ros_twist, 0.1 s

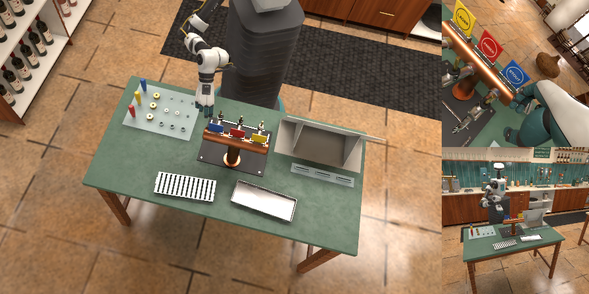R 478 -433 253, 3 -3 -100, 96 -28 3, 31, tips 15 24 124, 24 70 125, 6 70 125, -10 40 66, -22 39 59. Base. Camera 1274 -680 1552, -42 17 -89, 27 96 6

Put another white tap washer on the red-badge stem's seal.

twist: {linear: {x: -0.102, y: -0.128, z: -0.167}, angular: {x: 0.00, y: 0.00, z: -0.25}}
gripper: {position: 0.032}
thumb: {thumb_x: 0.000, thumb_y: 0.000, thumb_z: 0.000}
index: {index_x: 0.000, index_y: 0.000, index_z: 0.000}
middle: {middle_x: 0.000, middle_y: 0.000, middle_z: 0.000}
ring: {ring_x: 0.000, ring_y: 0.000, ring_z: 0.000}
little: {little_x: 0.000, little_y: 0.000, little_z: 0.000}
cmd_vel: {linear: {x: 0.000, y: 0.000}, angular: {z: 0.00}}
